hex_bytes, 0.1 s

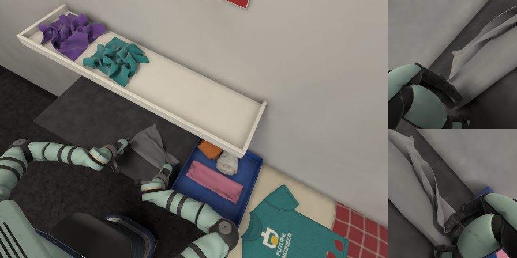R -13 946 255, 8 99 15, 45 -17 88, 23, tips 13 21 105, 18 57 105, 4 57 105. L -209 945 358, 8 99 15, -45 17 -88, 20, tips 12 -23 104, 18 -56 106, 4 -56 105. Base. Camera 1776, 10 89 45, 99 -12 0

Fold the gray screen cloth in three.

8027E77C784A8177C8ACE8008008008008008008008008007FD8127C77D280B838B1980080E8018007F48018007F2801800800800
